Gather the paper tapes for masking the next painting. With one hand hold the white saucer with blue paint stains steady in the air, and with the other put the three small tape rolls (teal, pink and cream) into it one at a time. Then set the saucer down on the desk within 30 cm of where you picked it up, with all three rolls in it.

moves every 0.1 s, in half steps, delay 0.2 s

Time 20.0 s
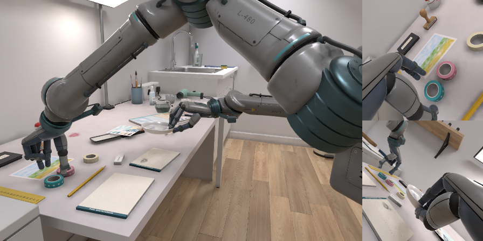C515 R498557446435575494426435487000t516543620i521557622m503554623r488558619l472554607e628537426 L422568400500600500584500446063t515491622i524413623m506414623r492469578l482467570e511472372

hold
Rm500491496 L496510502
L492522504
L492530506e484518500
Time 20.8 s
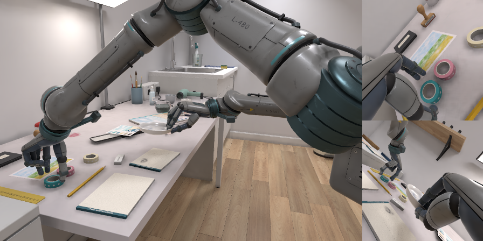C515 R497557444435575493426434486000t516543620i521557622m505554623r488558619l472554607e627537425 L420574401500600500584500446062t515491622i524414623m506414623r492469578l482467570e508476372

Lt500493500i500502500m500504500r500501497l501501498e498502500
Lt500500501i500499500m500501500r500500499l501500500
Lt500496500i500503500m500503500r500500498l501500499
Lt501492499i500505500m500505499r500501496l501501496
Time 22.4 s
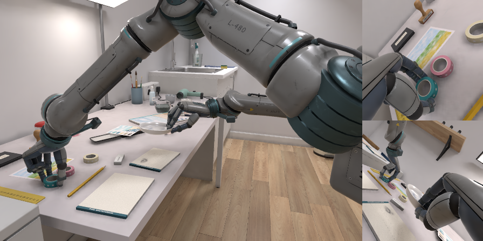C515 R497557444434575493426434486000t516543620i521557622m505554623r488558619l472554607e627537425 L420577401500600500585500447039t515479621i523424623m506425623r492472566l483469557e506477372

L502466502r500499498
L508448506
L518434512e540470511
L532426523500508500500e546460503
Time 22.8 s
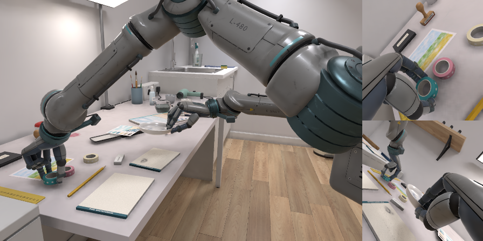C515 R497557444435575493426434486000t516543620i521557622m505554623r488558619l472554607e627537425 L420574401500600500585500447039t516479622i524424623m506425623r492472565l483469556e508476373

L546424531502518500500e546452493
Rt501520490m500490495r499499500 L551438533504526502500e534452479
L549456533504532502500e519458468
L547470533504536502500
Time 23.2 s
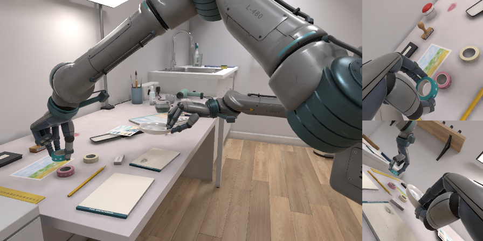C515 R497557444434575493426434486000t516543620i521557622m505554623r488558619l472554607e627537425 L427558405499600501581501441039t516479622i524424623m506425623r492471564l483469556e518467373

L546476531504536500500
Rr501497499 L544478531506536500500
L546478531506536502500
L544480531506536502500
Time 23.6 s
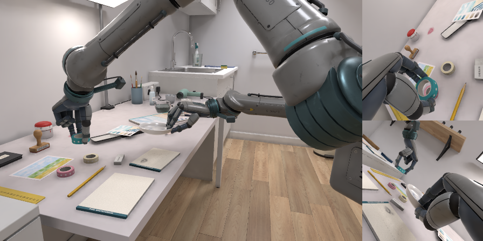C515 R497557444434575493426434486000t516543620i521557622m505554623r487558619l472554607e627537425 L437550412498600504563505423039t516479622i524424623m506425623r492471564l483469556e521459366

L546480531506536502500e494486470
L547480533504536502500e496486472
L553478535504536502500
L563480543506534500500
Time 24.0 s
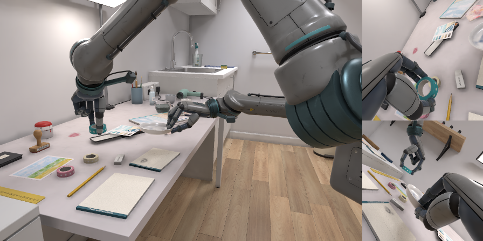C515 R497557444434575493426434486000t516543620i521557622m505554623r488557619l472554607e627537425 L447546419497600509540509409039t516479622i524424623m506425623r492471564l483469556e520455359

L571484549506532500500
L573490551504524500500e516492500
L569498547502514500500e520494506
L553504537500506500500e520496510
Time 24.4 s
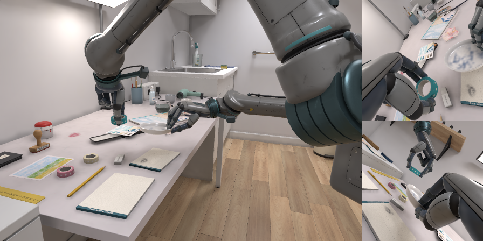C515 R497557444434575493426434486000t516543620i521557622m505554623r488557619l472554607e627537425 L461541429498599513515513402039t516479622i524424623m506425623r492471564l483469556e522453357

L536504527
R500498500 L518502512
hold
L500500498
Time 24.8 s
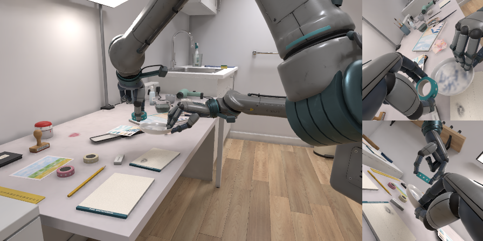C515 R497557444434575493426434486000t516543620i521557622m505554623r488557619l472554607e627537425 L473542437499599513509514401039t516479622i524424623m506425623r492471564l483469556e526452358

hold
hold
hold
L510504510504500502500
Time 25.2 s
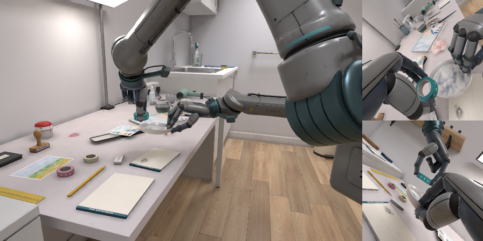C515 R497556444434575493426434486000t516543620i521557622m505554623r488557619l472554607e627537425 L473542437499599514509514401039t516479622i524424623m506425623r492471564l483469556e526452359

L520508520508500506500
L532514531512502510500
L539518539516502510500
L539520541518500510500
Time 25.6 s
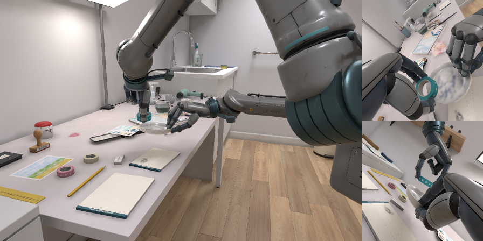C515 R497556444434575493426434486000t516543620i521557622m505554623r488557619l472554607e627537425 L477544442495598519507519402039t516479622i524424623m506425623r492471564l483469556e524452357

L537520537516500510500e462514483
L528520524510502508500
R502498502500500502500 L516522516506500506500
L508524508
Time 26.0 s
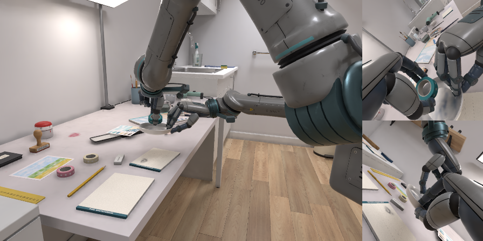C515 R497557444435575493426434486000t516543620i521557622m505554623r488557619l472554607e627537425 L484547449489595528506529405039t516479622i524424623m506425623r492471564l483469556e517454353

L502526502t501491498i499504499m500506498
L500516500t500496500i500501500m500502500
Rt499520490 Lt500501500i500499500m500499500r500500501
R502498498 Lt500503500i500497500m500497500r500500501
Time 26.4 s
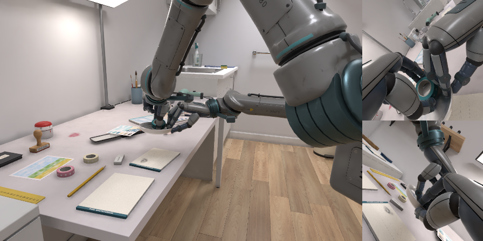C515 R497557444434575493426434486000t516543620i521557622m505554623r488557619l472554607e627537425 L486553451488595530505531405040t516479622i524424623m506425623r492471564l483469556e520456360

Lt500505500i500495500m500495500r500500499
Lt500506500m500495500r500500503l500500502
Lt499507500m500497500r499499506l500500508
Li500499500l500501509
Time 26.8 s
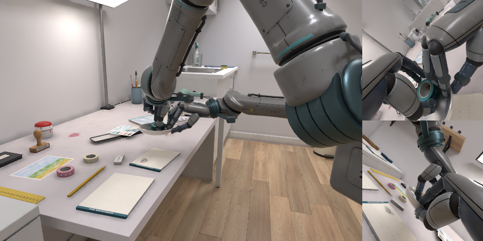C515 R497557444434575493426434486000t516543620i521557622m505554623r488558619l472554607e627537425 L486553451488595530505531405047t516482621i524419623m506420623r493471565l483469557e520456360

Lt499505501i500501500l499499507
Lt499504501r500500505l500500503
Lt499504501r500500505l500499502
Ll500499502
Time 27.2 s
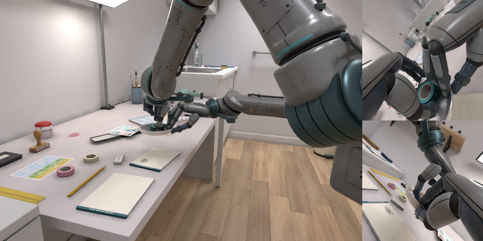C515 R497557444434575493426434486000t516543620i521557622m505554623r488558619l472554607e627537425 L486552451488595530505531405052t515486622i524419623m506419623r492470572l482469565e520456360

Lr499498503l500499505
L500498498l500499505
L500486498
L500470498t500502500
